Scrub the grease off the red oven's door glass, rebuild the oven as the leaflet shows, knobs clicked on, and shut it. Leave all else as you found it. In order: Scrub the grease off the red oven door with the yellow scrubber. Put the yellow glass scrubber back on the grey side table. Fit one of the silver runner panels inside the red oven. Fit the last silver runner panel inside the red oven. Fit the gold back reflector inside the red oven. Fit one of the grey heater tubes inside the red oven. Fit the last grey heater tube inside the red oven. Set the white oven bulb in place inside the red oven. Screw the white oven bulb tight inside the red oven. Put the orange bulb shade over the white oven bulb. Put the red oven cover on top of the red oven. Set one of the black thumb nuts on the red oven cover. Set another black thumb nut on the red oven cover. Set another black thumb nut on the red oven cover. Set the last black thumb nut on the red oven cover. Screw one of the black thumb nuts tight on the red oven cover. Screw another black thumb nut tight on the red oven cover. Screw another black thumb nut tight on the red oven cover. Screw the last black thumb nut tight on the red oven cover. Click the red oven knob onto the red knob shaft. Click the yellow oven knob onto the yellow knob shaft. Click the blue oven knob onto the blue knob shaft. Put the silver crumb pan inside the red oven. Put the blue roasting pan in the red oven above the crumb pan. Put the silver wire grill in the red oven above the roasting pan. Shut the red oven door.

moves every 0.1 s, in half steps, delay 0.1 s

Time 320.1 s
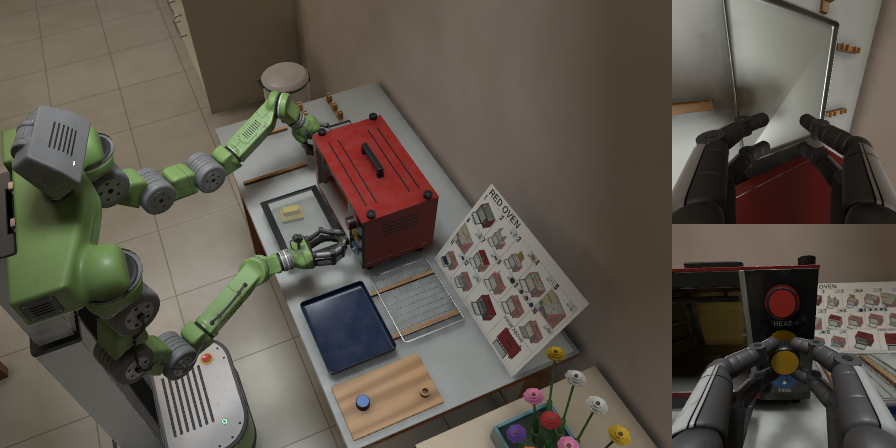C551 R493827499593500537537500407011t519488645i518515645m482514645r482487646e384837419 L479839612549585519579447531033t518525647i518475646m482476646r482524647e392805550

R518500507i502479490m502480491r502520490
R513498504i502479490m502480491r502520490
Ri502479490m502480491r502520490
Ri502479490m502480491r502520490
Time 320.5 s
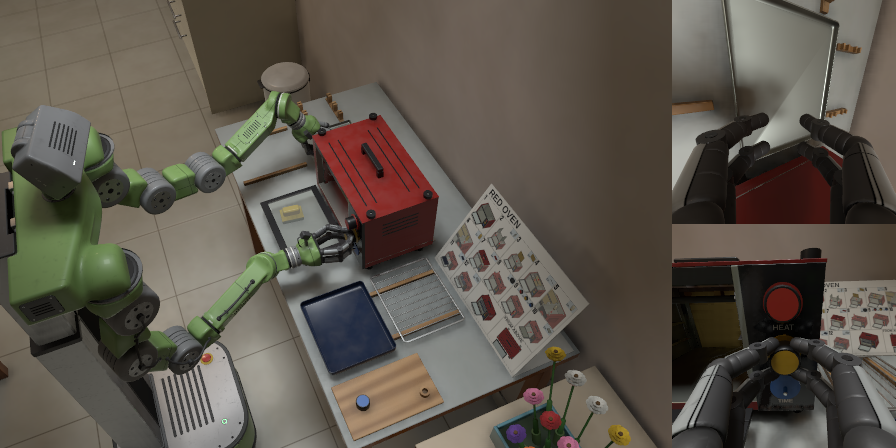C551 R497827501593500537537500407011t519488645i518515645m482514645r482487646e387837422 L479839612549585519579447531033t518525647i518475646m482476646r482524647e392805550

Ri502479491m502480492r502520491
Ri502479490m502480491r502520490
R502500498i502479490m502480491r502520490
R504500499i502479490m502480491r502520490
R511500502i502479490m502480491r502520490
R517500505i502479491m502480492r502520491
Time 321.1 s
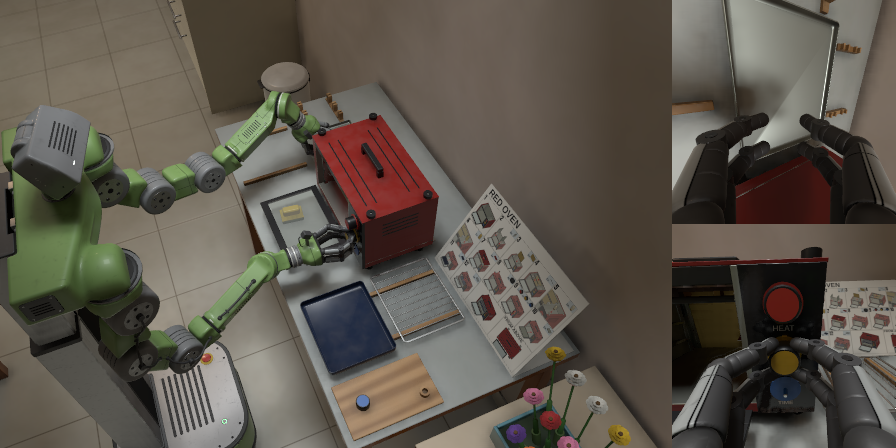C551 R498827501593500537537500407011t519488645i518515645m482514645r482487645e387837422 L479839612549585519579447531033t518525647i518475646m482476646r482524647e392805550

R524500508i502479491m502481492r502520491
R533500510
R533500510
R530500508
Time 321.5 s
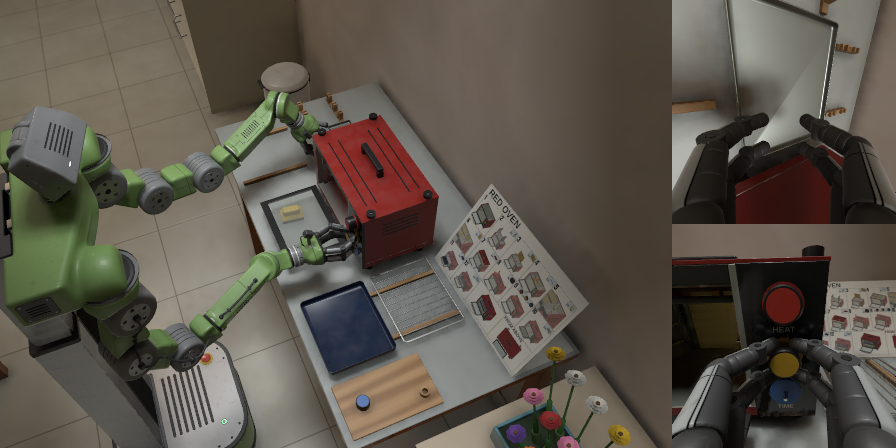C551 R499827502593500537537500407008t519489644i518513644m482513644r482489645e388836424 L478838612550585519579447531033t518525647i518475646m482476646r482524647e393805550

hold
hold
R524500506i500482492
R513500502
R506500499
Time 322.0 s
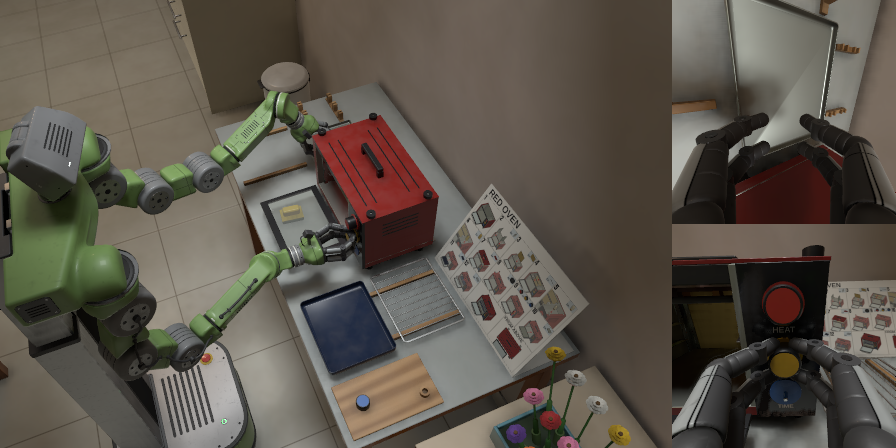C551 R499827502593500537537500407009t519489644i518513644m482513644r482489645e389836424 L478838612550585519579447531033t518525647i518475646m482476646r482524647e393805550

R499500496
R495500495
R495500495
R495500495
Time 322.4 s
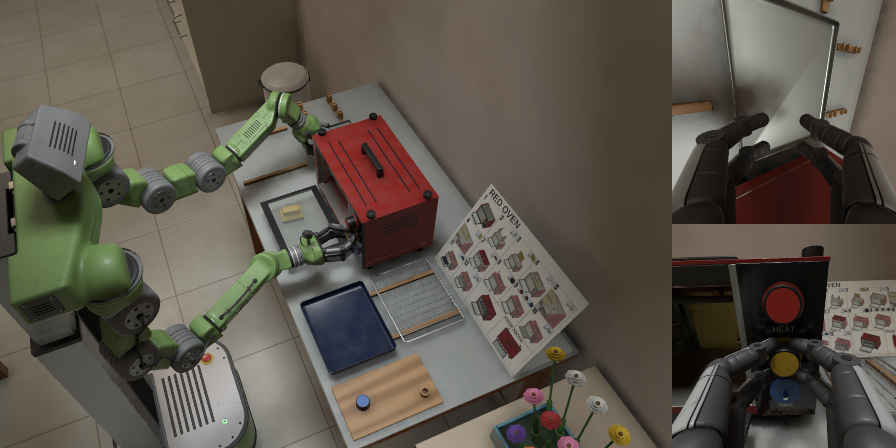C551 R499827502593500537537500407009t519488645i518513645m482513644r482489645e388837423 L479839612549585519579447531033t518525647i518475646m482476646r482524647e393805550

hold
hold
hold
R497500496t500507498i500490496m500490497r500510496
Rt500501500i500499500m500499500r500501500
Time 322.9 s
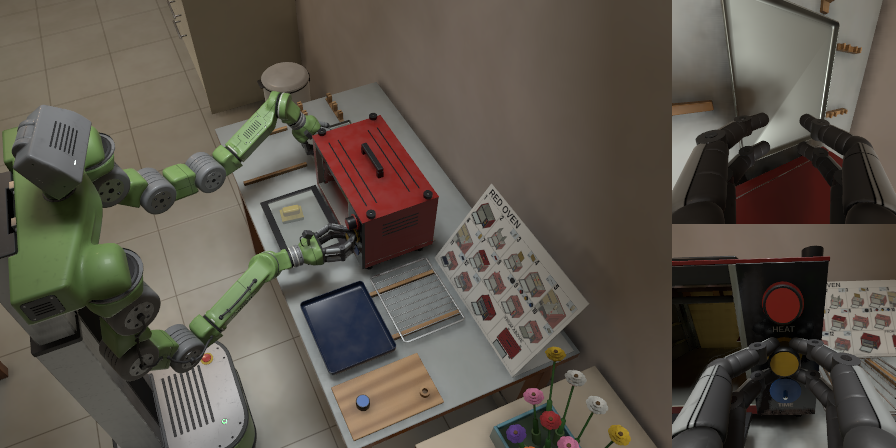C551 R499827502593500537537500407009t519488645i518513645m482513645r482489645e387837422 L479839612549585519579447531033t518525647i518475646m482476646r482524647e392805550

R497500496t500499500i500501500m500501500r500499500
Rt499499499i500501499m500501499r500499499
Rt499498499i500502499m500502499r500499499
R495500495t500497500i500502500m500503500r500498500
R477500488t499490501i500510500m500511501r500488500
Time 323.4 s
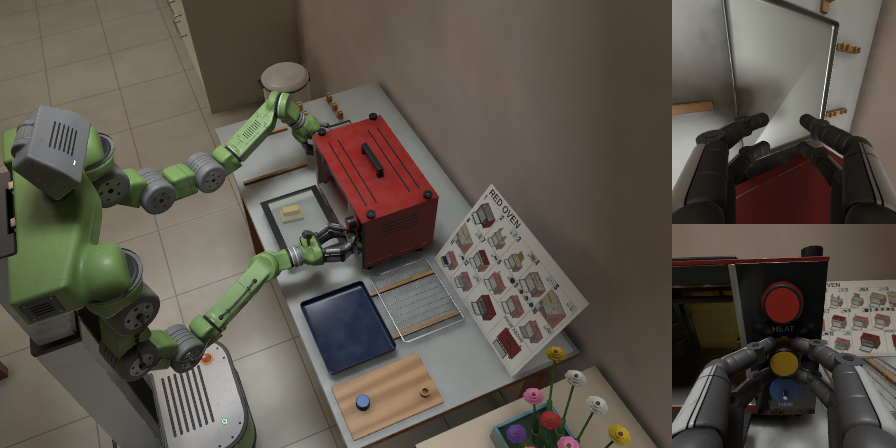C551 R499827501593500537537500407014t519486645i518516645m482515644r482486646e387837423 L479839612549585519579447531033t518525647i518475646m482476646r482524647e392805550

R459498477500502502500t499487501i500513501m500513502r500485500
R454494464507512515500t499488501i500512501m500509502r500488500
R466492454515526534500t500496501i500504501m500503501r500496501
R489492445521540553500
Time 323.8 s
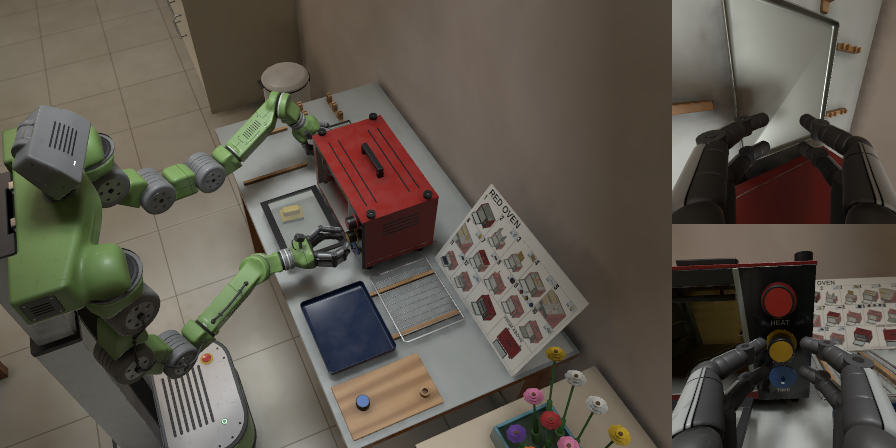C551 R492827497594504534534504406039t518472646i518528646m482527646r482473646e383837418 L479839612549585519579447531033t518525647i518475646m482476646r482524647e392805550

R509492441527552566500t500502500i500498500
R517490440531556573500r500501500
R518490437529558576500
R518488433529558578500
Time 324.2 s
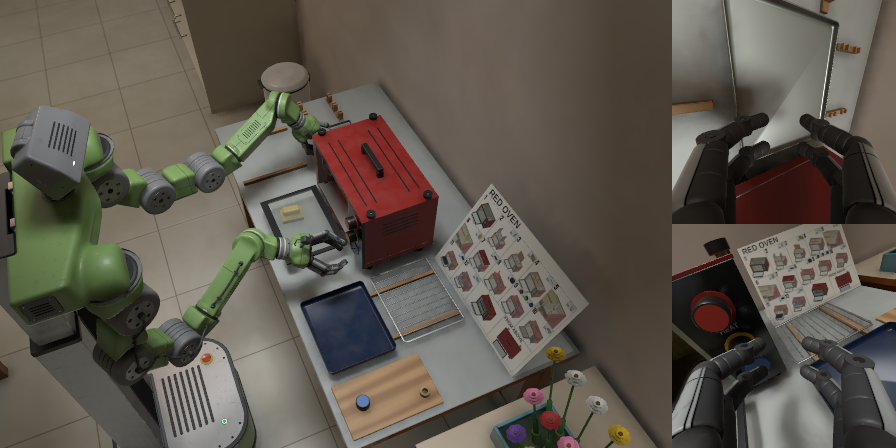C551 R492827484591541507494528404039t519473646i518528647m482527646r482473647e389830425 L479839612549585519579447531033t518525647i518475646m482476646r482524647e392805550

R519488431531558577500
R523488422531558575500
R525488409531558575500
R526492393530554572500
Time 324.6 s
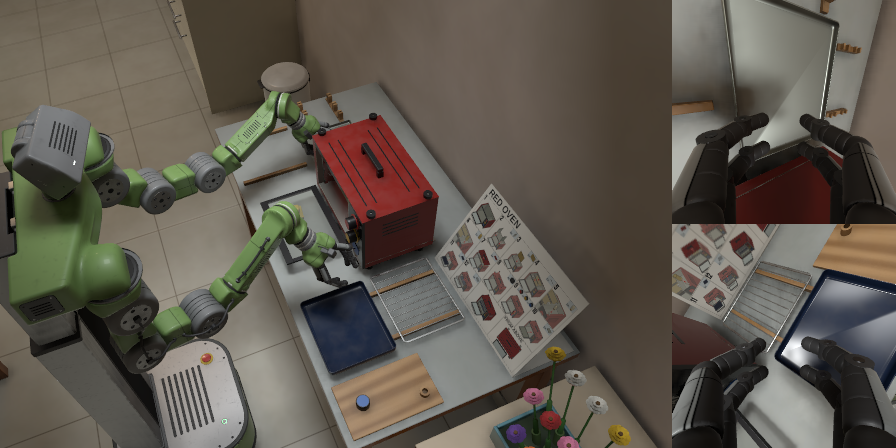C551 R495826469554583490440530426039t519473646i518527647m482527646r482473647e408813435 L479839612549585519579447531033t518525647i518475646m482476646r482524647e392805550

R527496377527550566500
R523500367520538551500e566412440 Le502500502
R516502364515526534500
R510504366508514519500
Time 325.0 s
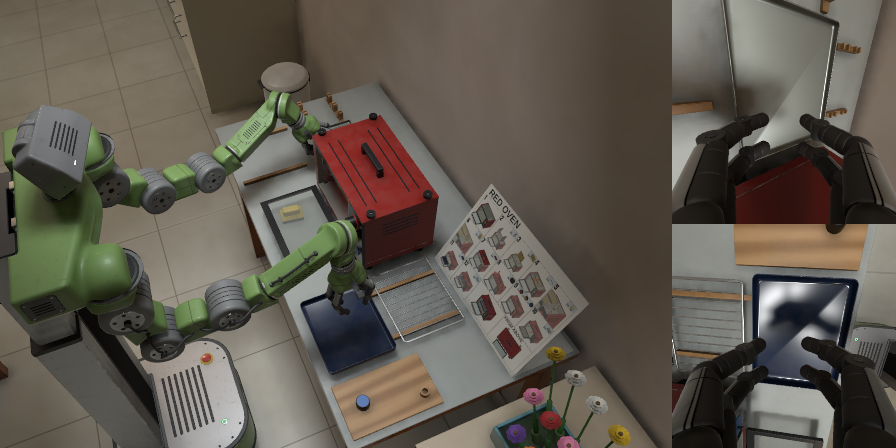C551 R500826445508600497410506457039t519473646i518527647m482527646r482473647e426793426 L479839612549585519579447531033t518525647i518475646m482476646r482524647e392806550

R510508366e511482443 Le502500502
R511510367
R511516369
R510528376
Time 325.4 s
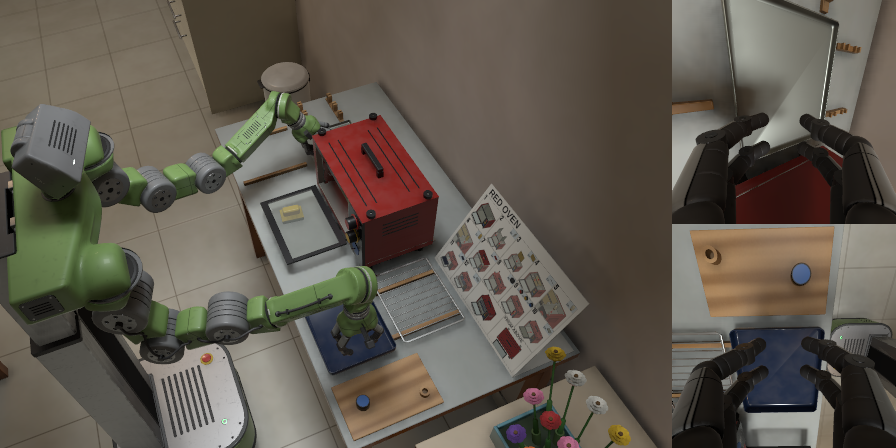C551 R502828416500600501407500462039t519473646i518527647m482527646r482473647e428788413 L479839612549585519579447531033t518525647i518475646m482476646r482524647e392806550

R509544390
R505550430
R500546467
R498534492
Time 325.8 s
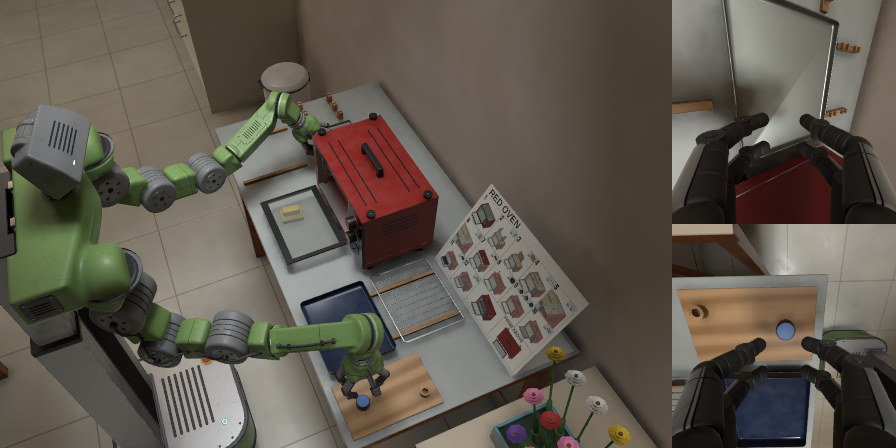C551 R504836394499600501407500462039t519473646i518527647m482527646r482473647e430792404 L479839612549585519579447531033t518525647i518475646m482476646r482524647e392806550

R498518500
R498506502
R498502500
hold
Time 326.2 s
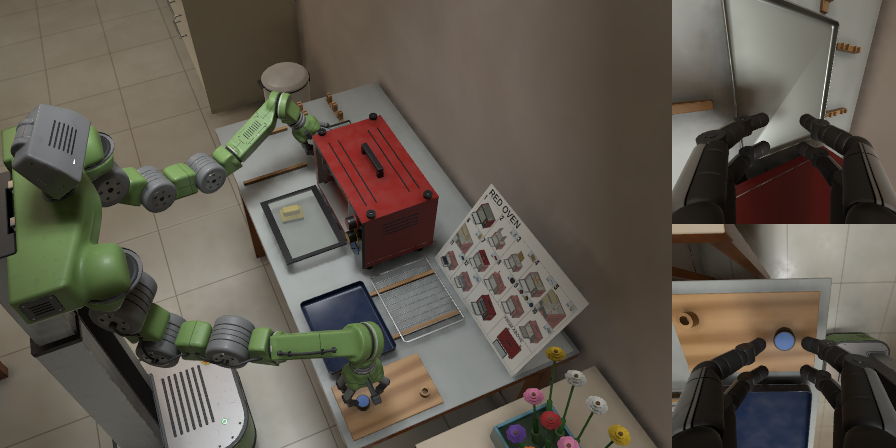C551 R504841393500600500407500462039t519473646i518527647m482527646r482473647e430795404 L479839612549585519579447531033t518525647i518475646m482476646r482524647e392806550

hold
hold
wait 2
R496498503
hold
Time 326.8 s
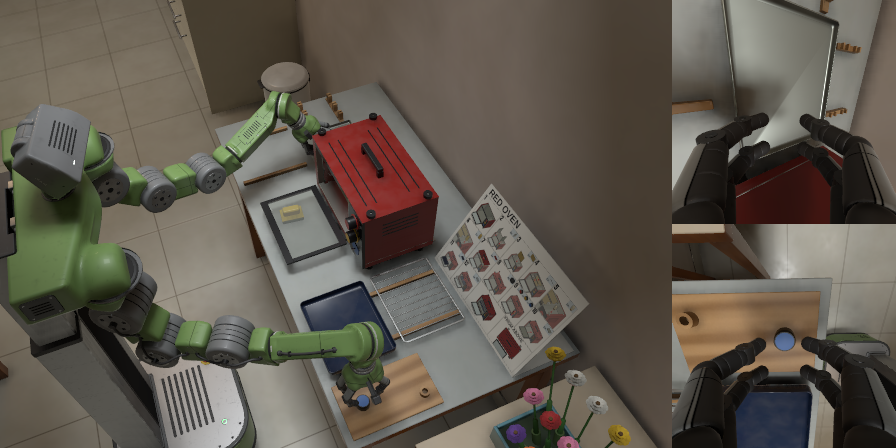C551 R504841393500600500407500462039t519473646i518527647m482527646r482473647e430795404 L479839612549585519579447531033t518525647i518475646m482476646r482524647e392806550

R496498501
hold
hold
R498516498
R498534498
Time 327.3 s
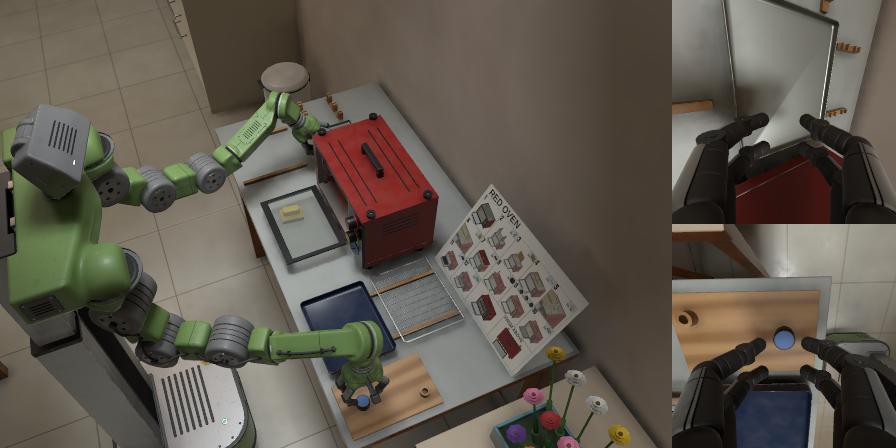C551 R504841393500600500407500462039t519473646i518527647m482527646r482473647e429796404 L479839612549585519579447531033t518525647i518475646m482476646r482524647e392806550

R498548498
R498554498
R497548496
R498534498
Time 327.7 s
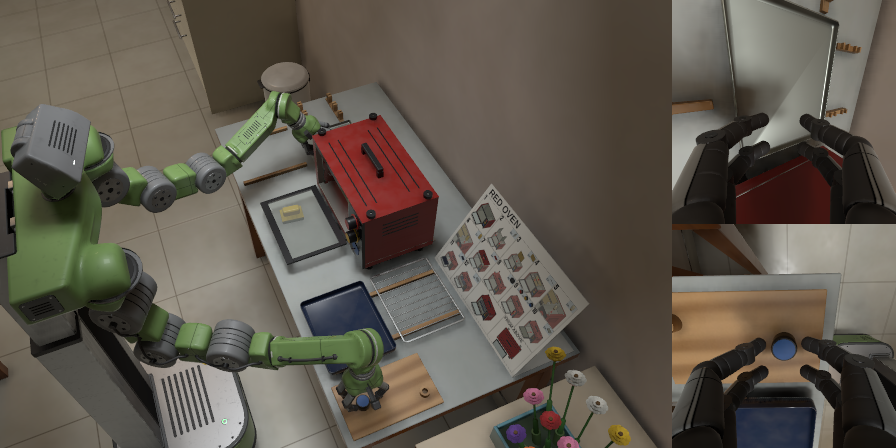C551 R504850393500600500407500462039t519473646i518527647m482527646r482473647e429801404 L479839612549585519579447531033t518525647i518475646m482476646r482524647e392806550

R498518500500502498500
hold
hold
hold
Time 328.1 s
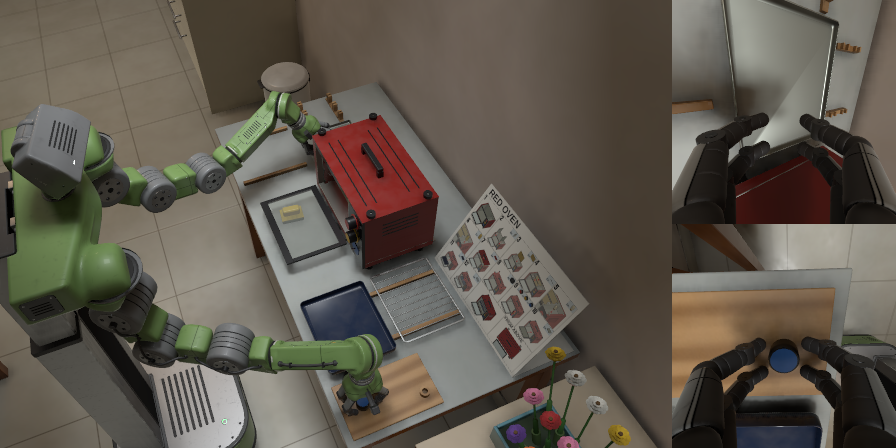C551 R504855393500600500407500463039t519473646i518527647m482527646r482473647e428804404 L479839612549585519579447531033t518525647i518475646m482476646r482524647e392806550

Rt500505500i500494500m500495500r500506500
R498500498500502500500t500511500i500489500m500489500r500512500
Rt500512500i500488500m500488500r500513500
R498498498500498500500t500511500i500488500m500489500r500511500
Rt500504499i500493498m500494498r500507498
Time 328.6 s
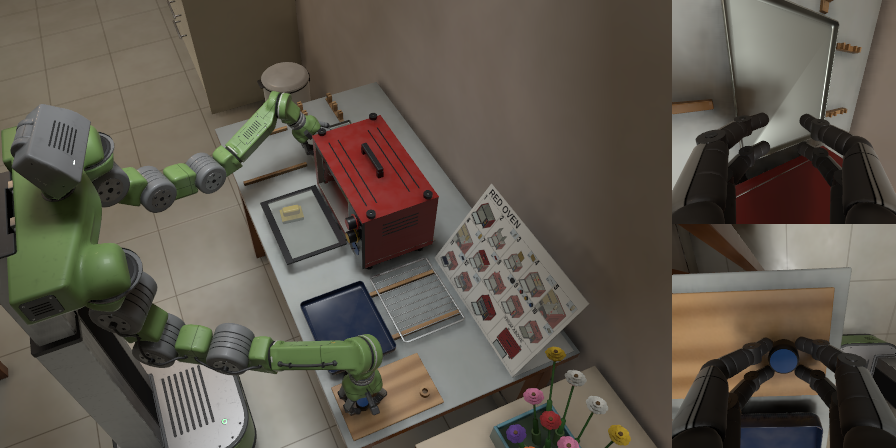C551 R504856393500600500407500464020t519482646i518519647m482518647r482482647e428804404 L479839612549585519579447531033t518525647i518475646m482476646r482524647e392806550

Rt500508496i500486494m500487494r500513494
R498500500t500513493i500479489m500479489r500521489
Rt500514493i500479490r500521489
Ri500480491m500482492r500520490
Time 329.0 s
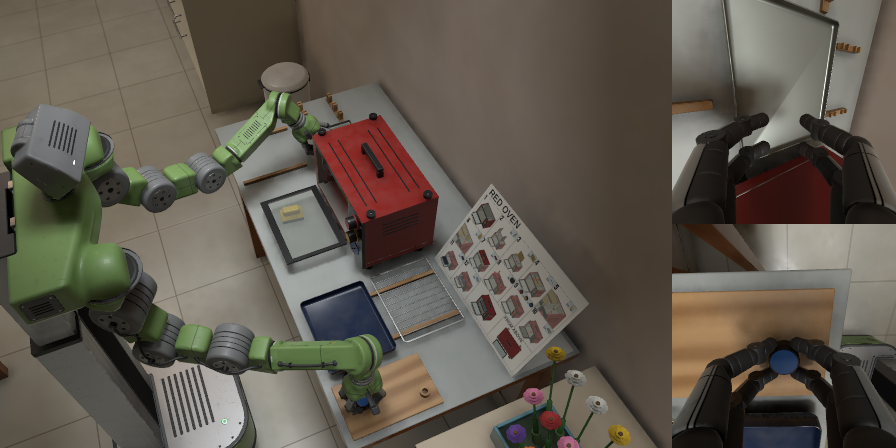C551 R504856393500600500407500463013t519486646i518514646m482514645r482486646e428804404 L479839612549585519579447531033t518525647i518475646m482476646r482524647e392806550

Rt499512495
Rr500519491
hold
hold
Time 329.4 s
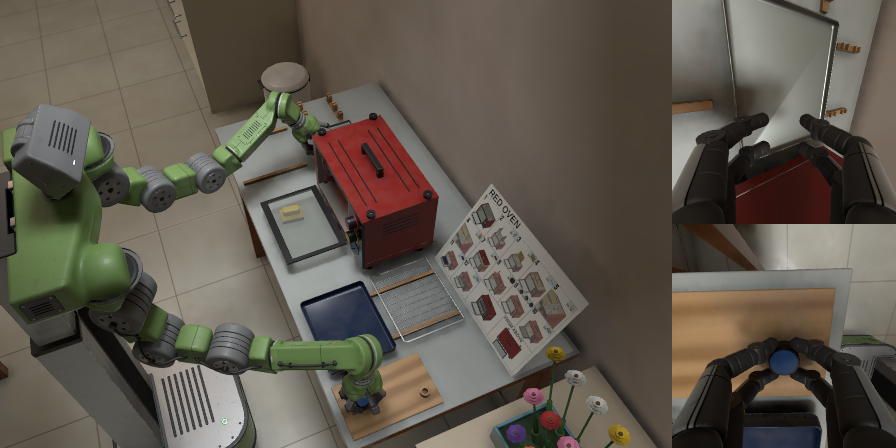C551 R504856393500600500407500463012t519486645i518514646m482513645r482487645e428804404 L479839612549585519579447531033t518525647i518475646m482476646r482524647e392806550

R498494500
R498476500
R498454500
R498438511500498498500
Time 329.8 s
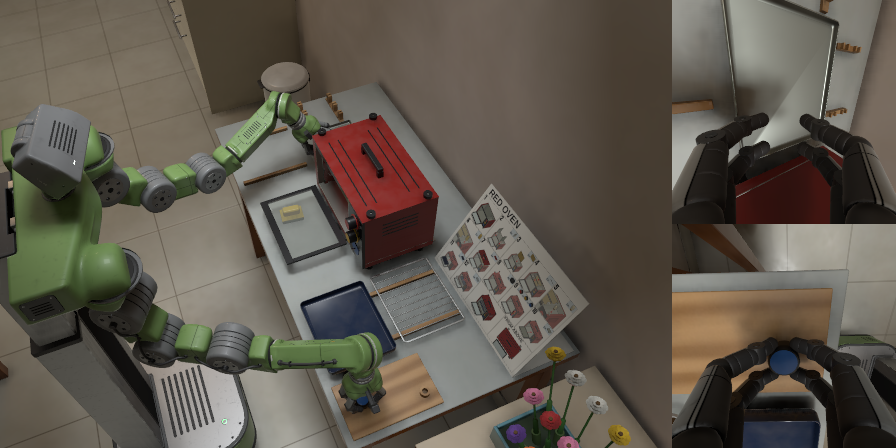C551 R504853393500600500407500463012t519486645i518514646m482513645r482487645e428804404 L479839612549585519579447531033t518525647i518475646m482476646r482524647e392806550

R495432527501496496500
R490440561503492493500
R486450594504488489500
R484460615503484485500
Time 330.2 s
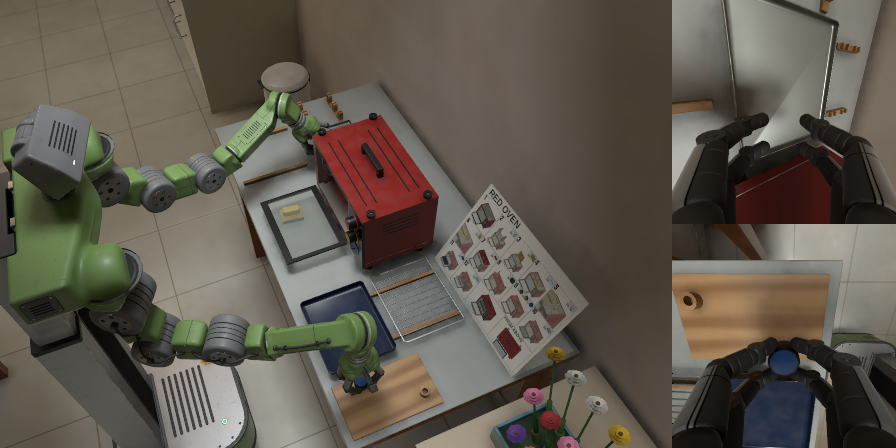C551 R503840402505600501409505459012t519486645i518514646m482513645r482487645e426798407 L479839612549585519579447531033t518525647i518475646m482476646r482524647e392806550

R481464624505482483500
R480468628505482483500
R480470626502480479500
R476478629495472466500
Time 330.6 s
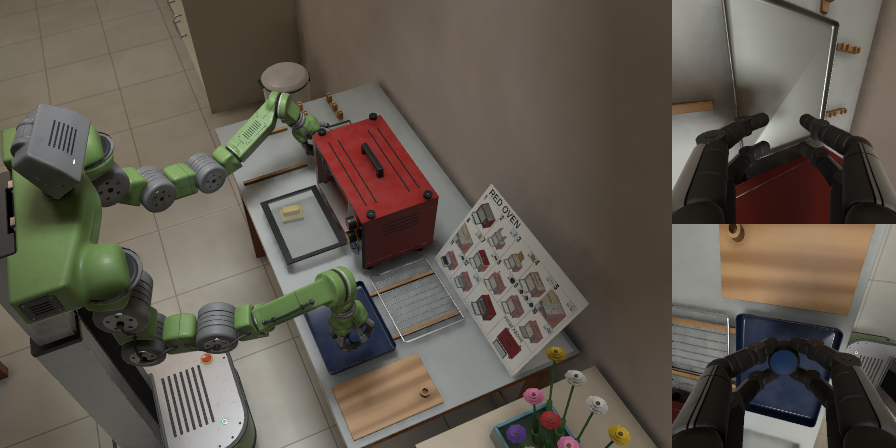C551 R500832429517598504417517448012t519486645i518514646m482513645r482487645e420801416 L479839612549585519579447531033t518525647i518475646m482476646r482524647e392806550

R472488628489466453500
R469502622482458440500
R467512614476452429500
R468520598473452424500
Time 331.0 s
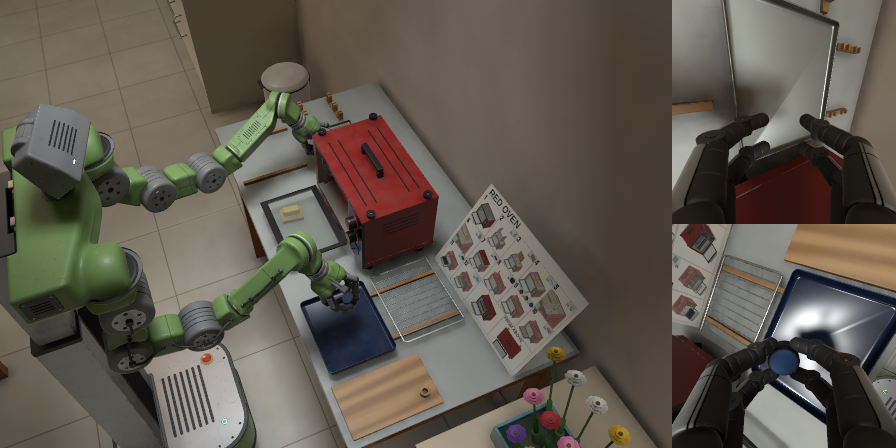C551 R496831456551586503445535425012t519486645i518514646m482513645r482487645e406812424 L479839612549585519579447531033t518525647i518475646m482476646r482524647e392806550

R471524583471452422500
R474530574470452420500i501480490m501483493r501519491
R475532572470454420500
R479532567471456424500
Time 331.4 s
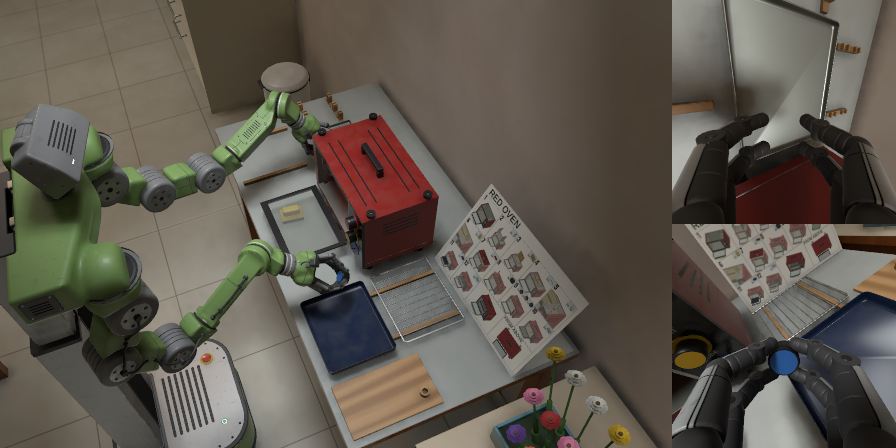C551 R491835475588547512495533406012t519486645i518514646m482513645r482487645e385828419 L479839612549585519579447531033t518525647i518475646m482476646r482524647e393806550

R482530565475460434500
R487528558479468445500
R494524552483474456500
R501518547488482472500
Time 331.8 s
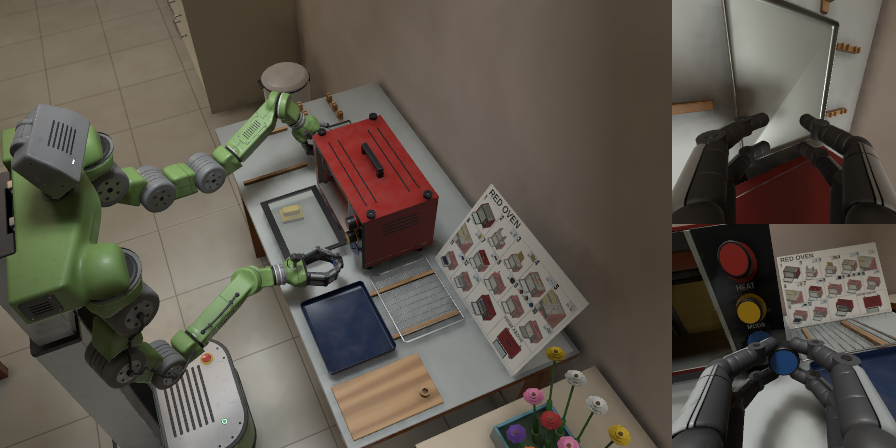C551 R488839489595509531530509405012t519486645i518514645m482513645r482487646e377837412 L479839612549585519579447531033t518525647i518475646m482476646r482524647e393806550

R506514540493488483500
R505508526496494491500
R505504513
hold
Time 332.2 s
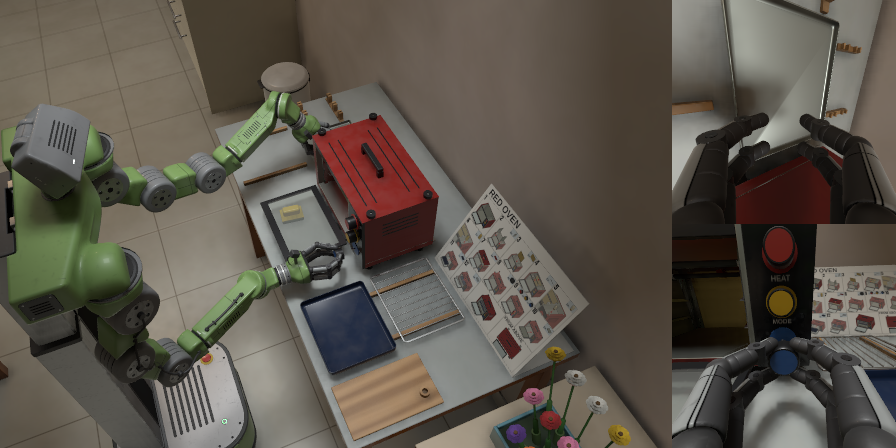C551 R489842497593500538538500407012t519486645i518514645m482513645r482487645e380840415 L479839612549585519579447531033t518525647i518475646m482476646r482524647e393806550

Rt499512494i501480490m501483493r501519491
R500500498i501480490m501483493r501519491
Ri501480490m501483493r501519491
Ri501480491m501483493r501519491
